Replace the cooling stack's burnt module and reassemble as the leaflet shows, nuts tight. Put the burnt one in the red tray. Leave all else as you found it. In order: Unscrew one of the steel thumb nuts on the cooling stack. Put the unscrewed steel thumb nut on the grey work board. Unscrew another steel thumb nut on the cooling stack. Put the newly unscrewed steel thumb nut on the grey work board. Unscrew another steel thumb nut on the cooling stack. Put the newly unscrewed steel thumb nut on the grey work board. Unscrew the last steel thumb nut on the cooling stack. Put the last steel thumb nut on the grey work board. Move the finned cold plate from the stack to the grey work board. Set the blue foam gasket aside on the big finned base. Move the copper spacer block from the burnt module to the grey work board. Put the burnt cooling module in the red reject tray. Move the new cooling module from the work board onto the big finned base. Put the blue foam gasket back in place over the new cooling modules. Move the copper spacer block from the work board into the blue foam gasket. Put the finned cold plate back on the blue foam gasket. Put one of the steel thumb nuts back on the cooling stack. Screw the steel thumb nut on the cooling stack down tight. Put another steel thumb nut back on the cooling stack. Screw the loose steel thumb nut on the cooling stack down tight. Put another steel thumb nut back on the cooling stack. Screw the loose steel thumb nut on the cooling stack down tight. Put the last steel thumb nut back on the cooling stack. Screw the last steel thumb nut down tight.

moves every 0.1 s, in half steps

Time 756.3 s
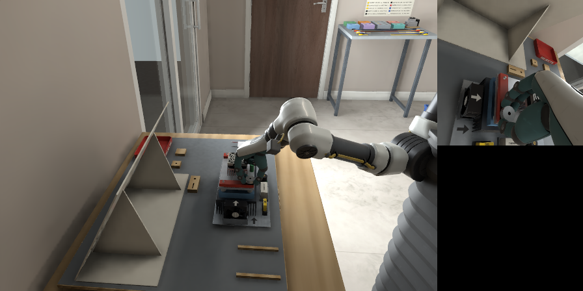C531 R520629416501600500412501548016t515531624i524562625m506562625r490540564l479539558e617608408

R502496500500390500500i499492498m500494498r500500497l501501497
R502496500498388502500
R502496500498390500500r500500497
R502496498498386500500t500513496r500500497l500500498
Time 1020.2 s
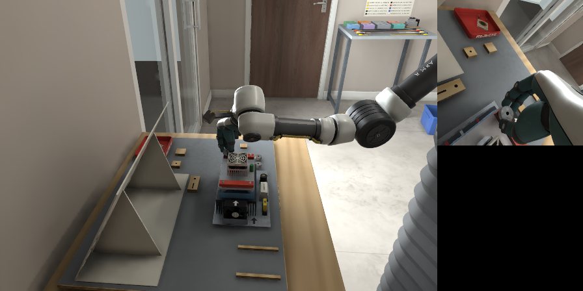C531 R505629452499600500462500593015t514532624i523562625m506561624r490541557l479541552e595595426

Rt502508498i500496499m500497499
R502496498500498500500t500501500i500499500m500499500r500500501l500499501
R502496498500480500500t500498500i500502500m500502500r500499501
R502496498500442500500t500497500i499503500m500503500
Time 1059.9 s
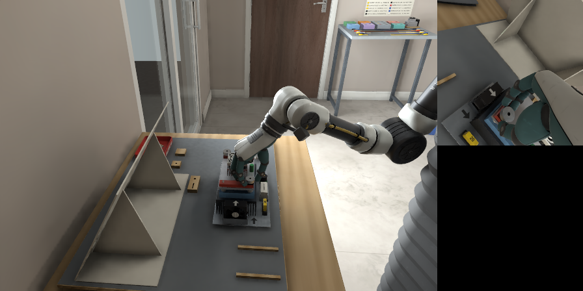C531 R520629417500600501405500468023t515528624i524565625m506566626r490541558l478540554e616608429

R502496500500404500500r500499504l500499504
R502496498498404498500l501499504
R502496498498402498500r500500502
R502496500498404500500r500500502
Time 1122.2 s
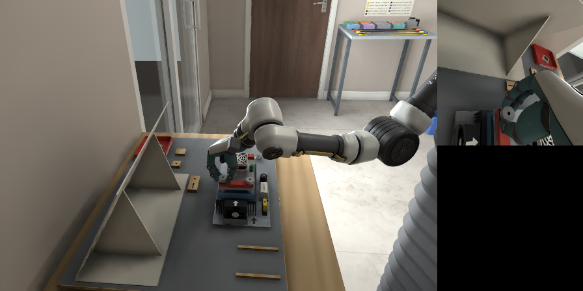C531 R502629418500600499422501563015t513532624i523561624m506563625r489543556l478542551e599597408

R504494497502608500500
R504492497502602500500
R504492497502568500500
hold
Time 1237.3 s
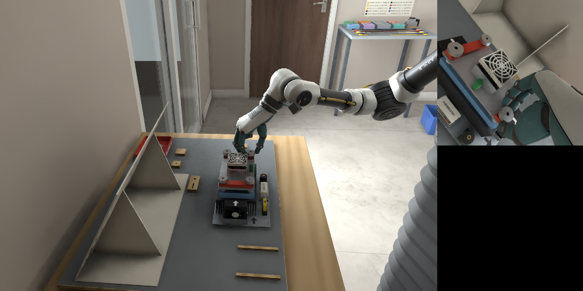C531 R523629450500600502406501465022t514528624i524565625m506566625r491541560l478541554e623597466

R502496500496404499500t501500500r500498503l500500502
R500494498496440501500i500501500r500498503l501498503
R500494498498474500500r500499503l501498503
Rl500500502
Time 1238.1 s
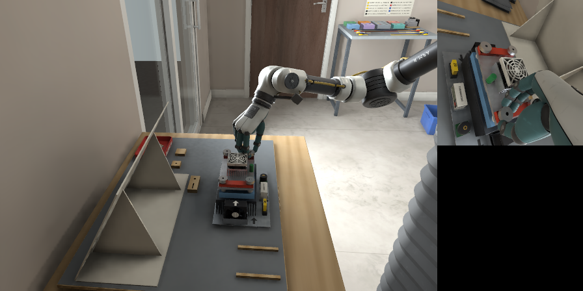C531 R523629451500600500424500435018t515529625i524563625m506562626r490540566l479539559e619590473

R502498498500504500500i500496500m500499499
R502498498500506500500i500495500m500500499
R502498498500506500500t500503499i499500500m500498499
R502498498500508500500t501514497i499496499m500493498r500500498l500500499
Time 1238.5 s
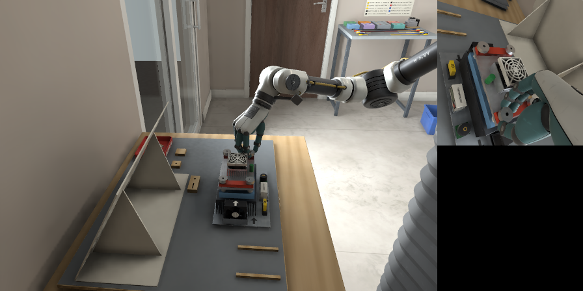C531 R523629451500600500422500437018t515528625i524561626m506562625r490540566l479539560e619591473

R502498500500528500500t503523493i498492497m499489496r500500497l500500497
R502496498500552500500t503524492i498490496m499489495l501500497
R502496498500566500500t503524491i498489496m499488495r500500497
R500496498502570500500t503525490i498488495m499487494r500500497l501501497
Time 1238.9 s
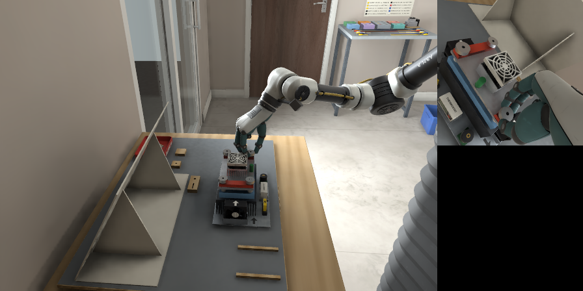C531 R523629451500600499405500470015t515531624i524561625m506561625r490540563l479539557e623595470

R500496498502570500500t503528489i498487495m499485493
R500496498502570500500t502525491i498489496m499487494r500500497
R500496498502570500500t503528489i498488495m500485493r500501497l500500498
R500496500502570500500t502525491i498489496m500487494l500500498
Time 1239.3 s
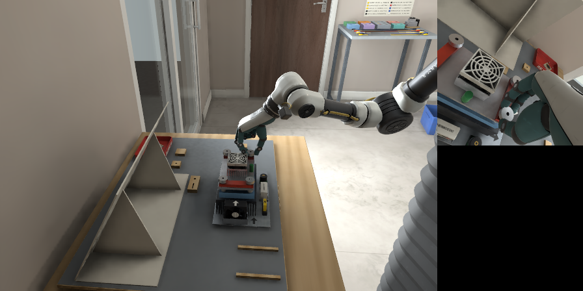C531 R523629450500600499402500520014t515531624i524560625m506561625r490540559l479540554e624603456

R500496500502570500500t503528489i498488495m500485493r500501497l500500498
R502496498502570500500t503530487i497488495l500501498
R502496498502570500500t503527489i497489496m500486493r500501498
R502496500502570500500t503528489i497488496m500485493
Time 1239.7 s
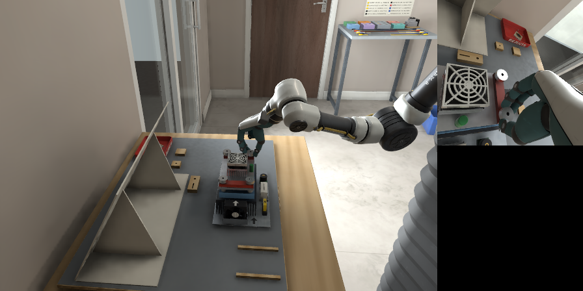C531 R523629450500600499424501565014t515532624i523560625m506561625r490541557l478541551e619607440

R502496500502568500500t503529488i498487495m500484492r500501499l500501499
R502496500502570500500t502523491i499490496m499487494r500501499
R502496500500570500500t502521493i499492497m499488495
R502496498500570500500m498488495r499502499
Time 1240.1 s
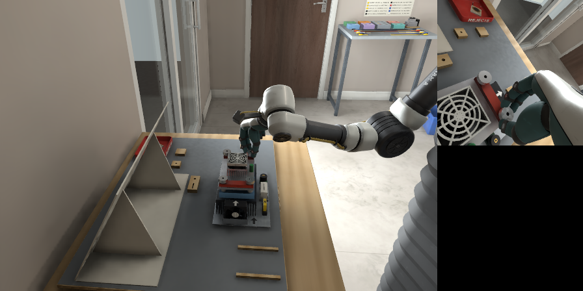C531 R523629451500600499465500594014t514531624i524559625m507561625r490542556l478542551e610605429

R502496498502568500500
R502496498502566500500
R502496498500544500500t503523492i498492497m499487494
Rt503521492
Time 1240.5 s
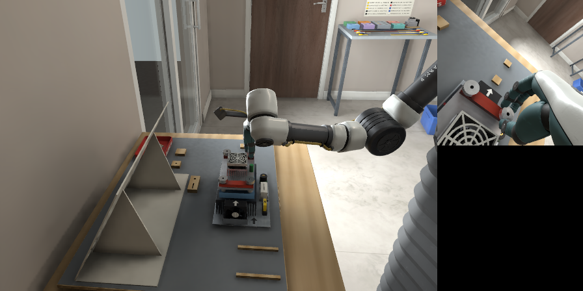C531 R523629451500600500503500600014t514531624i524560625m506561625r489543555l478542551e601600424

hold
R504496499500500500500t503521493
hold
Rt502517495i498493498m500490496
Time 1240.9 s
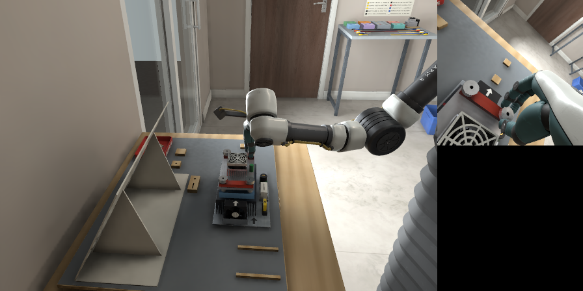C531 R523629451500600500503500600014t514531624i524560625m505561625r489543555l478542551e601599424

Rt501507498i499497499m500496498
R502496498500498500500t500499500i500501500m500501500
Rt500497500i500503500m500503500
R504496497500492500500t500497500i500503500m500503500
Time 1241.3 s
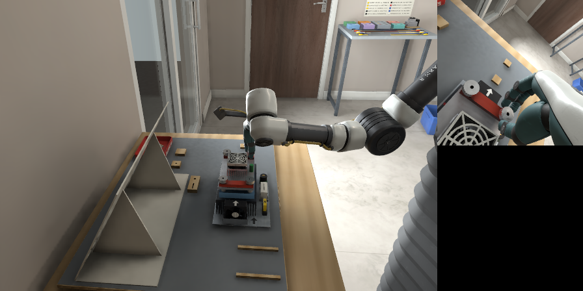C531 R523629451500600500502500600018t514529624i524562625m506563625r489543555l478542551e601599424

R504496499500460500500
R502498500500420500500
R502496500500400500500i500501500m500501500r500499502l500499501
R504496499500394502500r500498504l500499504
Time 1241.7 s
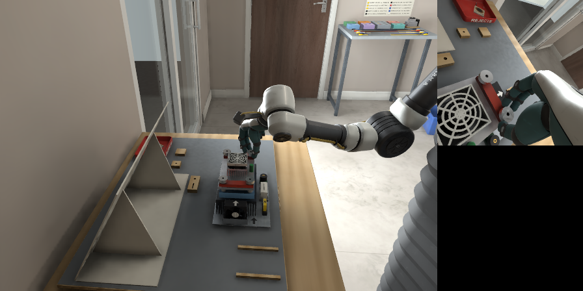C531 R523629451501600500448500586022t514527624i524564625m506565625r490543556l478541551e610605429

R502496500498392502500t501500500i500502500r501496505l501498506
R502496500498392500500m501501500r500498506l501499504
R502494498498392500500
R501496496498394500500l500500502
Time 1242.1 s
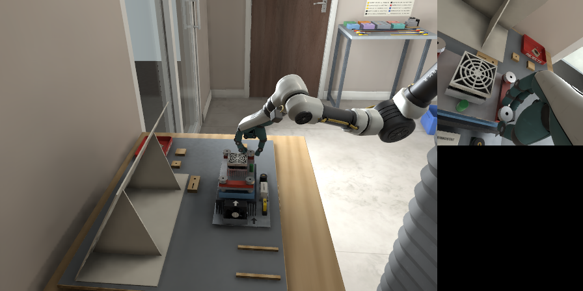C531 R523629451501600500406501535024t515527624i524566625m506566625r490540562l478540556e622605449

R501496496498392500500r500500502
R502496498498394500500r500500502
R502496498496398501500r500500502l501500502
R500496498496404501500r500500502
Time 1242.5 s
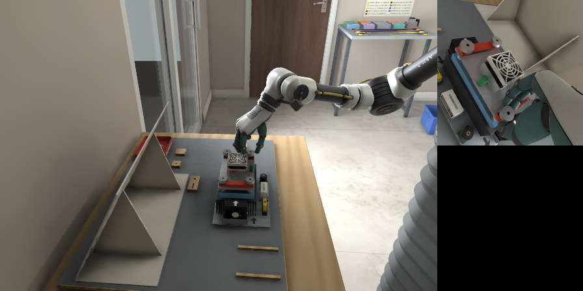C531 R523629451501600501408502460024t515527624i524566625m507566625r490540565l478540558e622595469

R498494498496432503500
R500494498496468501500l500499501
R502496498498492500500
hold
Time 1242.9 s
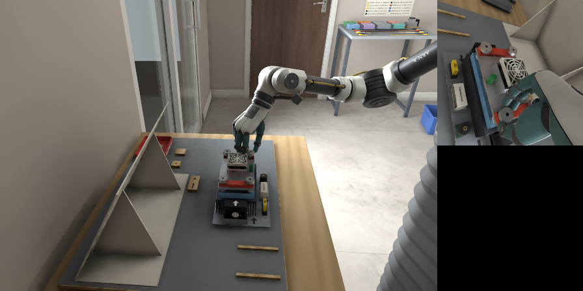C531 R523629450500600500425500434024t515527624i524566625m507566625r490540566l478539560e619590473

R502496500
hold
Rt500502500i500499500m500497500
R502498498500502500500t500505500i500491500m500495500
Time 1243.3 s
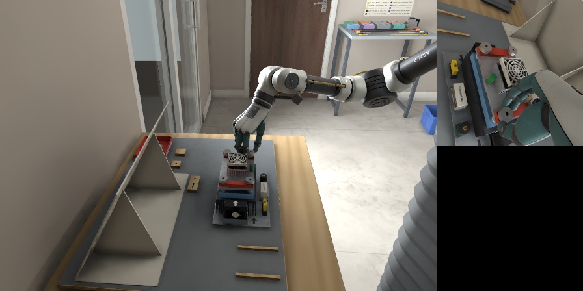C531 R523629451500600500425500434022t515528624i524565625m507565625r490540566l478539560e619590473

R502498498500504500500m500495500
R502496498500504500500t500499500i500496500m500495500
R502496498500504500500t501507498i499498499m500496498
R502498500502504500500t502519494i498493497m499492496r500500497l501501498
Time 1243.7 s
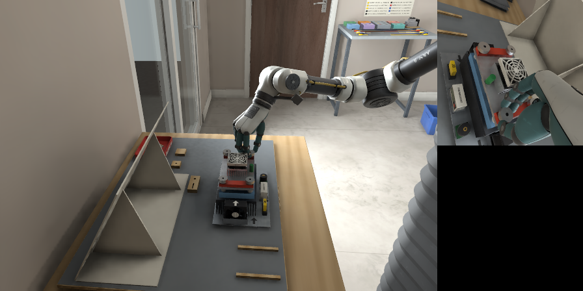C531 R523629451500600500423500436017t515529624i524561625m507562625r490540566l478539560e619591473

R502498500502506500500t503528489i498488495m499488493
R502496500500524500500t502521493i498491497m499490496r500500497l501501497
R500496498500550500500t502521493i498490497r500500497l501500497
R500496498500564500500t502520493r500500497
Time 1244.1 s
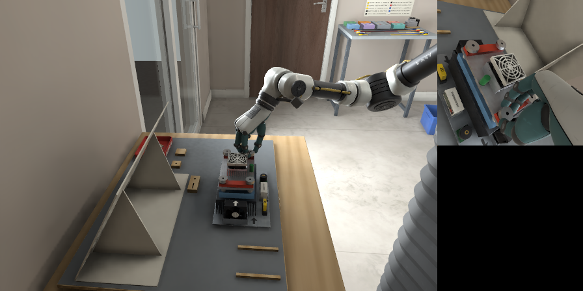C531 R523629451500600500413500451014t515532624i524560625m506561625r490540563l479540557e622593472

R502496498500568500500t502521493i498489496r500500497l500500498
R500496498502570500500t503524491i498488495m500489495r500500497l500500498
R500496498502570500500t503521493i498489496m500490496l500500498
R500496498502570500500r500501497l500501498
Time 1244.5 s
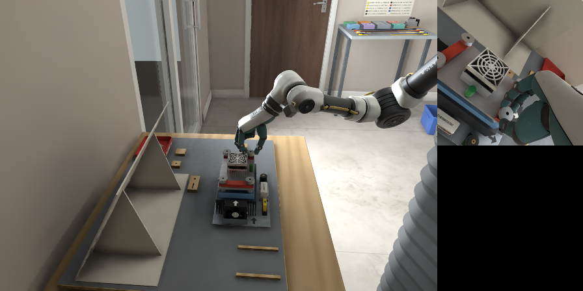C531 R523629451500600499400500499013t514532624i525560625m506561625r490540559l479540554e624601461

R500496498502570500500t504524491i497488496m500489495l500501498
R500496498502570500500t504527489i497487495m500487494
R500496498502570500500t505529488i497486495r500501499l500501498
R500496500502568500500i497486494m499486493
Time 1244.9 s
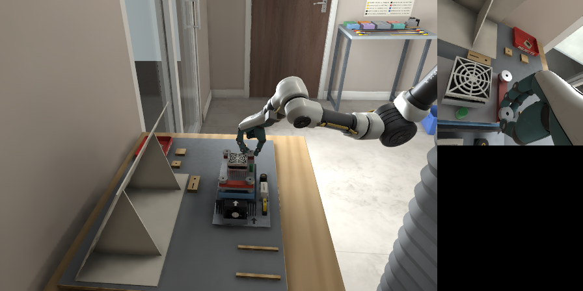C531 R523629451500600499415500553013t513532624i525559625m507561625r490541557l478541551e621606445

R500496500502570500500r500501499
R500496500502570500500r500502499
R502496500502568500500t507525491i497490496m499489495
R502496500502556500500t508523492i497491497
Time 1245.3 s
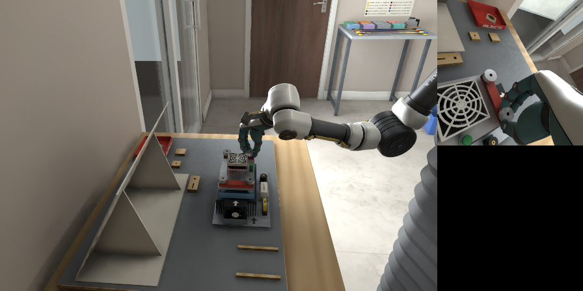C531 R523629450500600500446500584012t511532624i525558625m506561625r490543556l478542551e613606432

R502496500500538500500t509526490i497489496m499488495r499501500
R502496500500528500500t510529488i496488495m499487494
R502496500500524500500i496487495
R502496500500524500500
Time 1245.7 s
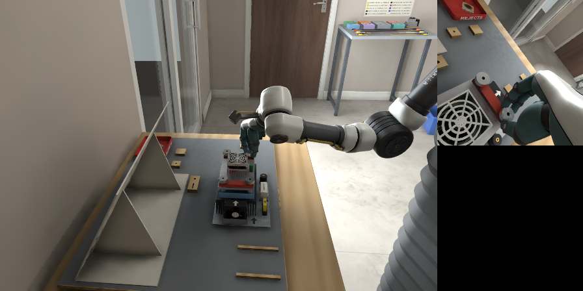C531 R523629450500600500469500595013t512532624i524559625m505561625r490543556l478542551e609604428

R504496499500524498500
R504496499500524498500t511529487
R504496499502522500500
R504496499500494500500
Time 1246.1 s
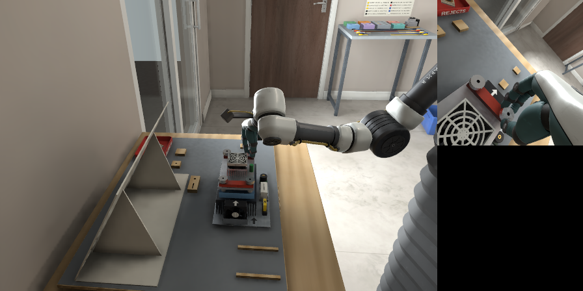C531 R523629450500600500483500599012t512533623i523559625m505561625r490543556l478542551e605602425

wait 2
R502496500t509528488i497485494
hold
Rt505518494i498491496m501492496
Rt501503499i500498499m500498499
Rt500498500i500502500m500502500
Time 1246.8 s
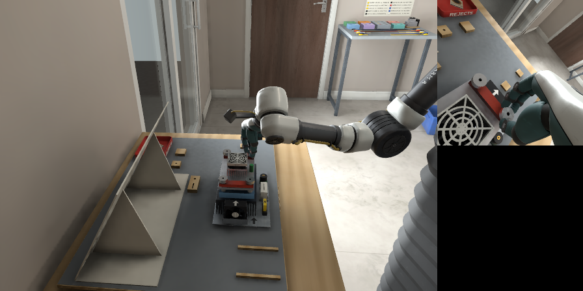C531 R523629450500600500476500597014t514532624i523560625m505561625r490543556l478542551e606603426

Rt500497500i500504500m499504500
Rt501493500i500509500m500508500r500499501l500499501
Rt501491500i500512500m501510500r500500503
Ri500508500m501506500r500499504l500499504
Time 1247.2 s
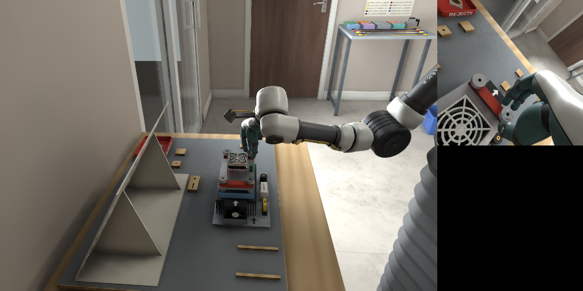C531 R523629451500600500476500597029t514525624i524569625m505569625r490543557l478541551e606603426

Rt501497500i500503500r501497505
Rr500498506l501499506
Rm501500500r500500504
Rr500501503l501499504
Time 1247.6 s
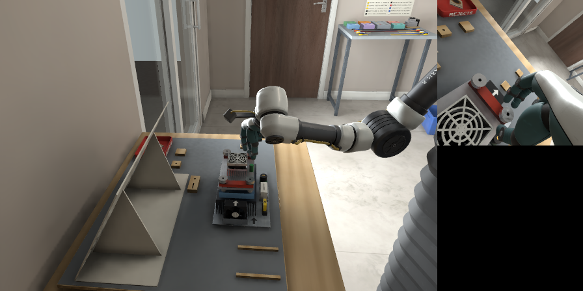C531 R523629451500600500476501597035t515522624i524572625m506571625r490540563l478540556e606603426

Rr500500502
R502488498
R502468498r500499501
R504454497500496502500
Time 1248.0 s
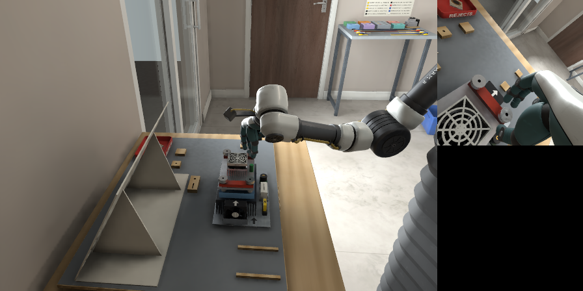C531 R523628450500600499476501597035t515522624i524572625m507571625r490541566l479539559e606602426

R504452497500488502500
R504460497500478500500
R503464495500470500500
R505468493500464500500
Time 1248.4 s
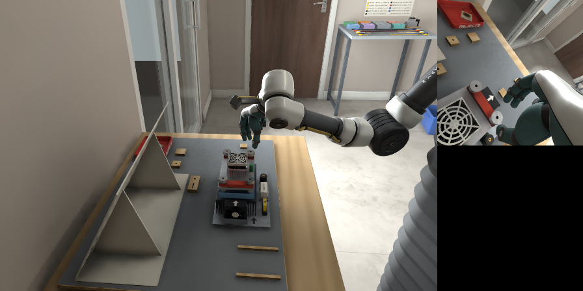C531 R523619450500600499463500593035t515522624i524572625m507571625r490540566l479539559e606603428

R505472493502462500500
R505474493500462500500
R505474493500464500500
R505474495500462500500
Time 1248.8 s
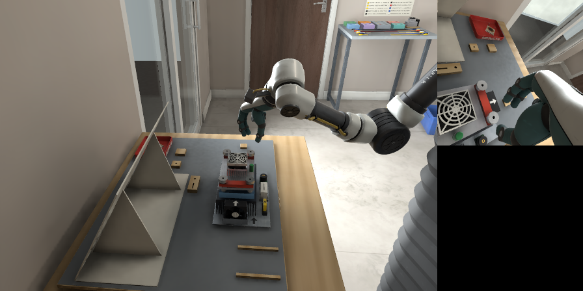C531 R523614449500600500439500579035t515522624i524572625m507571625r490540566l479539559e609604432

R503474493500462500500
R505474493500462500500
R505476493500462500500
R505476493500462500500
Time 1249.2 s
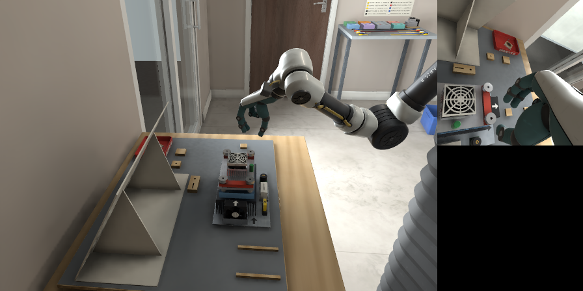C531 R524609448501600500420500559035t515522624i524572625m507571625r490540566l479539559e611604438

R503474493500462502500
R505474493500464502500
R505474493498464500500
R505474493498462500500
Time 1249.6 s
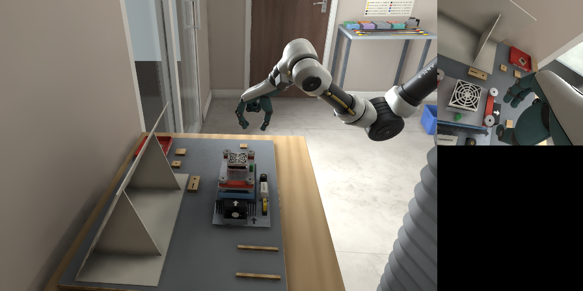C531 R524604447500600501407500535035t515522624i524572625m507571625r490540566l479539559e612602447

R503476495500464500500
R503478495500468500500
R503482493500476500500
R503486495500484500500
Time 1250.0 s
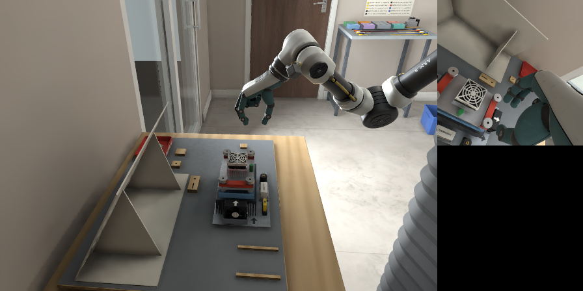C531 R525600446500600501401500513035t515522624i524572625m507571625r490540566l479539559e613598457

R501492496
hold
hold
hold
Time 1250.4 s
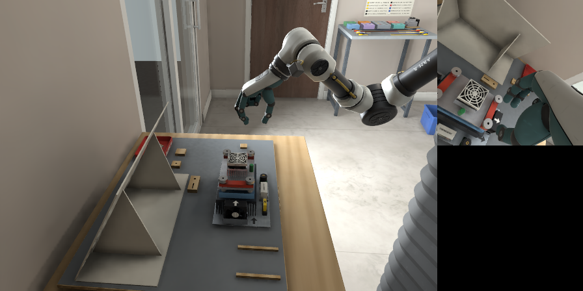C531 R525600446500600501401500510035t515522624i524572625m507571625r490540566l479539559e613597459

hold
hold
hold
hold
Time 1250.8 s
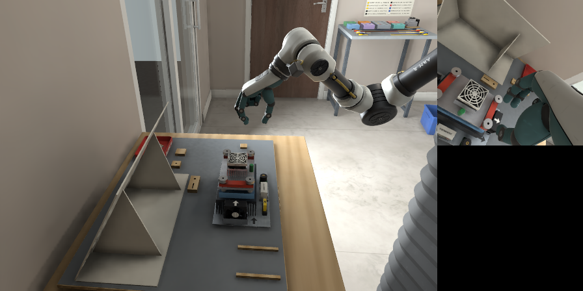C531 R525600446500600501401500510035t515522624i524572625m507571625r490540566l479539559e613597459

hold
hold
hold
hold
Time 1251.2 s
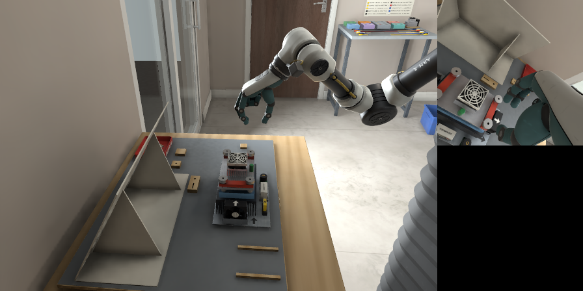C531 R525600446500600501401500510035t515522624i524572625m507571625r490540566l479539559e613597459

done
